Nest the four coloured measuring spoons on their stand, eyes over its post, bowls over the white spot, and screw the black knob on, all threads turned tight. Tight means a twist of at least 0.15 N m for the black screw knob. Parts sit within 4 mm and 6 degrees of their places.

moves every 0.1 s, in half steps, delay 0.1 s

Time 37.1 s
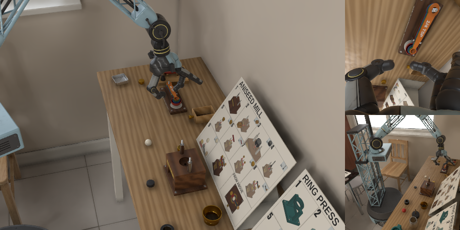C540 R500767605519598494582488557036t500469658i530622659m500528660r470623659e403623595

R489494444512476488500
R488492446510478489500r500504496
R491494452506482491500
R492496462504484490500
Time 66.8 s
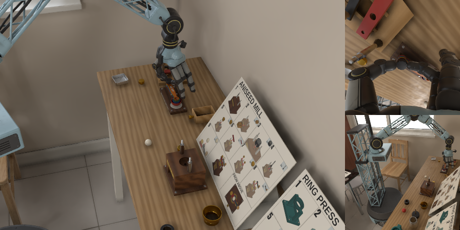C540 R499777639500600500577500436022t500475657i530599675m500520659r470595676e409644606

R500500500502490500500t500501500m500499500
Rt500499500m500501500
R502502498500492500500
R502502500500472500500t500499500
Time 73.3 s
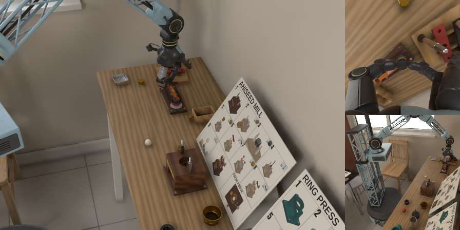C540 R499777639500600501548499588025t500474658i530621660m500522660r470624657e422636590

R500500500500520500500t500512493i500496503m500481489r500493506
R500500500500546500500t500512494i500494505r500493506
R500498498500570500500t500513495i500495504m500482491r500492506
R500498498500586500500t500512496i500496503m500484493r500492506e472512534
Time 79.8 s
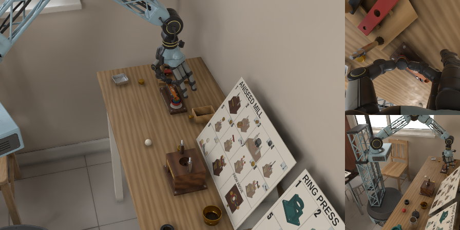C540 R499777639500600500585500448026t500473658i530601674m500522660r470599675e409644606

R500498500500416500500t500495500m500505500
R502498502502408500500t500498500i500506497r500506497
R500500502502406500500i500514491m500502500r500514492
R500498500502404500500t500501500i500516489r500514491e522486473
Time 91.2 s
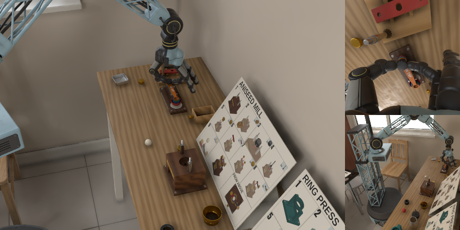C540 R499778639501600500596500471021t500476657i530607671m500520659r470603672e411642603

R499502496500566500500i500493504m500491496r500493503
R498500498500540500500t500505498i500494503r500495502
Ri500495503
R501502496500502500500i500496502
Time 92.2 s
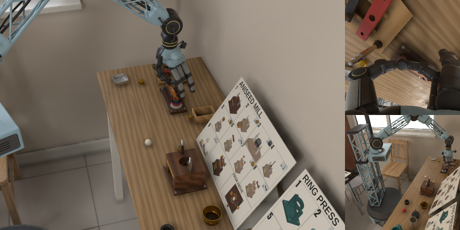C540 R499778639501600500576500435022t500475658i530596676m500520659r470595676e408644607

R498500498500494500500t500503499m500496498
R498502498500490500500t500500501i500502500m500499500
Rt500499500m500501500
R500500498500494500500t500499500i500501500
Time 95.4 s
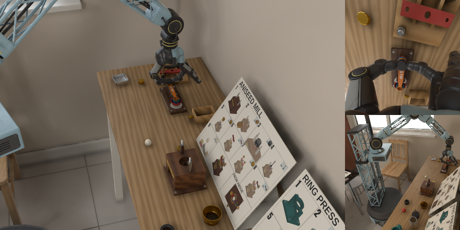C540 R499778640500600500598500521020t500476657i530615665m500519659r470616664e416639598

R501500496498594502500i500492505r500492505
R501500496498584500500i500492505m500473484r500492505
R501500496500570500500e478514525
R499500496500554500500t500517491i500494503r500493504
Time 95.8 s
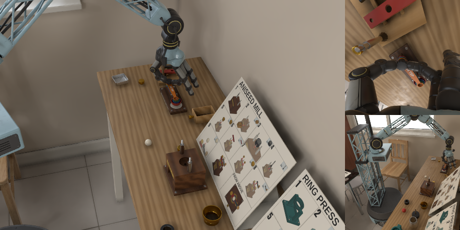C540 R499778639500600500590500457020t500476657i530605671m500519659r470606671e411642604

R498500498500540500500
R500500498500524500500i500495503r500495503
Ri500495502r500496502
hold
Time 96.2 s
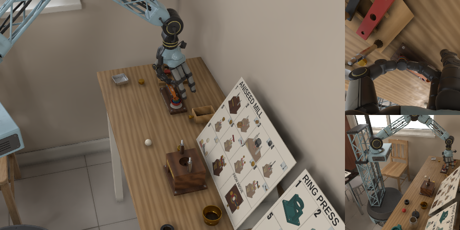C540 R499778639500600500577501436020t500476657i530600674m500520659r470600674e408644607

R499500496
R500500500i500497501r500499500
hold
Rr500498500
Rr500497501
hold
R500498498t500509496m500485493r500500501
Rt500500499m500499500r500502499
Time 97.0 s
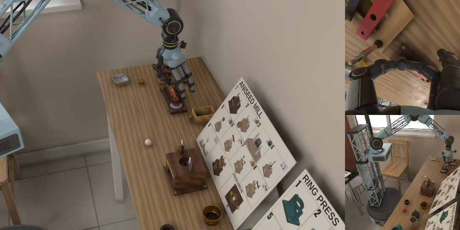C540 R499778639500600500577500437020t500476657i530594676m500520659r470595676e409645607

R500496500t500499500m500499500
R500496500m500500499r500501499
R500492500t500500499m500500499
R498482498500500500500t500499499m500500499
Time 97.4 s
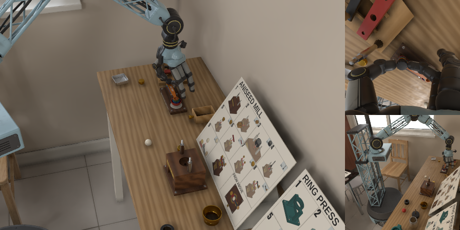C540 R499777639500600500577500436024t500474658i530594676m500522660r470597675e408644607

R496466497500496498500t500495500i500502499m500504499r500502499
R491448494502490498500t500492500i500515492m500509500r500514493
R482436489503478494500t500490502i500520489m500512501r500517490
R473430481506462491500t500489507i500517490m500513505r500516490
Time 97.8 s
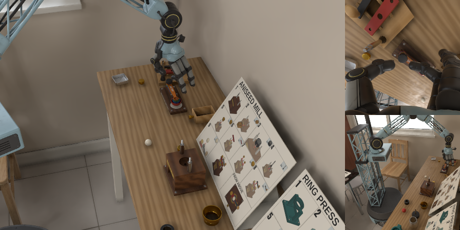C540 R498769638501600501580500441034t500469657i530602673m500527660r470604672e406639605

R462432474506452487500t500488512i500515490m500512510r500514490
R458440471507446481500t500489514i500512491m500512514r500512491
R456448471506446477500t500492512i500509493m500506511r500508493e446412447
R458456471506448473500t500496506i500505496m500504507r500504496e446418443
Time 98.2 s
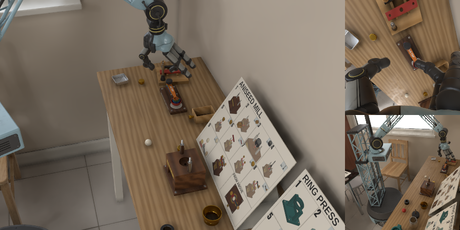C540 R490755633512599509596491474064t500455670i530621660m500543672r470622660e398619594

R462462474507454469500r500502498
R471470477511466467500i500501499r500505496
R480478485513478470500
R489486492510490477500r500503497
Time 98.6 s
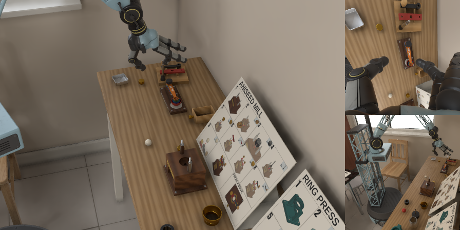C540 R483747628530593522595468502070t500452675i530623658m500545676r470623659e390602579

R494490497506496485500t500500499i500502498
Rt500500501
Rt500500501
R502500500i500503497
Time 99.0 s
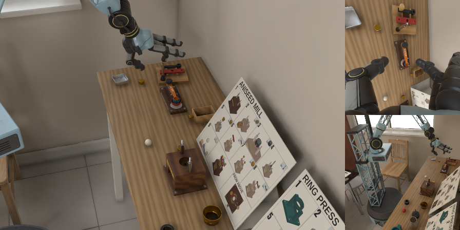C540 R482745627538588527591459504070t500452674i530623659m500545676r470625657e391597570

hold
hold
hold
hold
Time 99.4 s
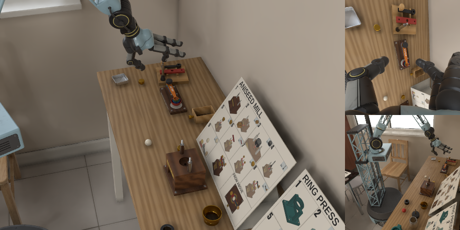C540 R482745627538588527591460504069t500453675i530622659m500545676r470625657e391597570

hold
hold
hold
hold
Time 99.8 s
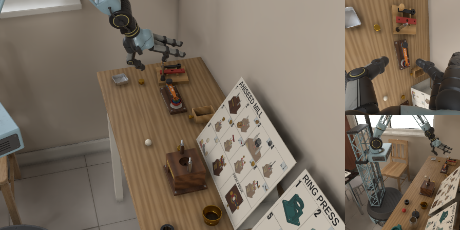C540 R482745627538588527591460504069t500453675i530622659m500545676r470625657e391597570

done
